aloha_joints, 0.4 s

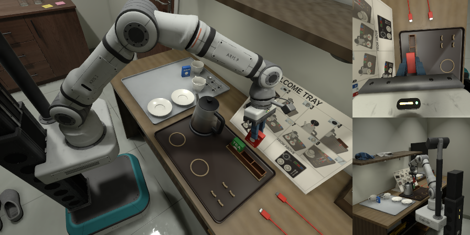R joints 25 37 77 -19 56 -118, 645 -333 175, 7 -33 -94, -98 -21 0, 21. Torso joints 410. Base. Camera 200 -547 682, 30 58 -76, 91 -40 6
[0.428, 0.644, 1.336, -0.334, 0.977, -2.052, 0.19, 0.410, 0.000, 0.000, 0.000]

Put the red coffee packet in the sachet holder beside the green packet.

[0.457, 0.717, 1.359, -0.368, 0.885, -2.007, 0.18, 0.410, 0.000, 0.000, 0.000]
